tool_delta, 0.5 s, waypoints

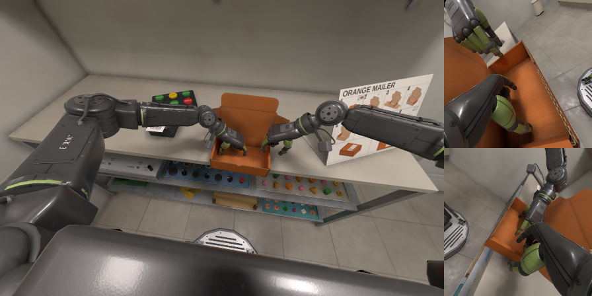R 192 461 325, 1 100 1, -97 0 23, 29, tips 15 16 125, 16 77 125, 6 44 79, -10 40 65, -21 39 59. L 51 535 364, 1 100 0, -100 1 6, 60, tips 15 6 124, 13 -96 125, 6 -44 69, -10 -41 62, -21 -40 56. Base. Head 8 54. Camera 1410, 0 80 59, 100 0 0

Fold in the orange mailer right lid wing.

R452434488452491531499t500501500i500500500m500500496r500500501l500500500 L504501517499501501485t501491501i501505501m500500501r500500500l500500499 B500500500
